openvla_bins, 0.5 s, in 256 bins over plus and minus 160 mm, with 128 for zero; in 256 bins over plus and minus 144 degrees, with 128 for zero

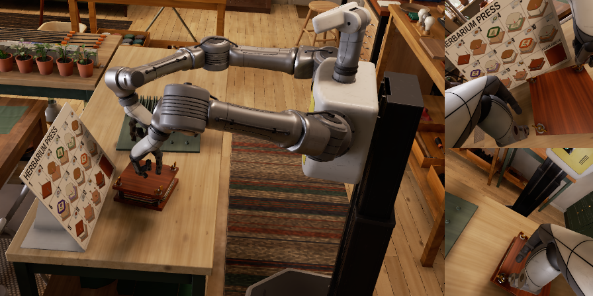R -281 -29 1740, -29 77 57, 92 39 -6, 12, tips 15 31 134, 16 71 136, 7 47 80, -11 43 71. L -221 76 1586, 20 79 58, 97 -25 1, 12, tips 15 -31 134, 16 -71 135, 7 -47 80, -11 -43 71. Base. Camera 1107, 6 -83 -55

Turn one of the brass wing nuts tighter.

114 150 136 129 120 123 30 128 128 128 128 128 128 128 128 128 128 128 128 145 146 149 128 122 124 29 128 128 128 128 128 128 128 128 128 128 128 128 128 128 128
